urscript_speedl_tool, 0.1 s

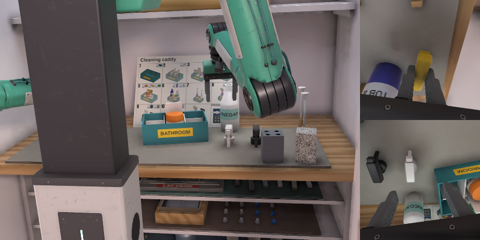R 117 304 1309, 0 97 26, -100 1 -2, 72. L -398 424 1298, -39 91 16, -39 0 -92, 17. Base. Camera 1287, -1 28 96, 100 5 0

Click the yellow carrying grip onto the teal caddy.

speedl(in_tool([0.000, 0.000, 0.000, 0.00, 0.00, 0.00]), a=5) # right
rq_move(87) # right
speedl(in_tool([0.097, -0.083, -0.184, 0.55, 0.00, 1.17]), a=5) # left
rq_move(254) # left
set_base([0.000, 0.000, 0.00])
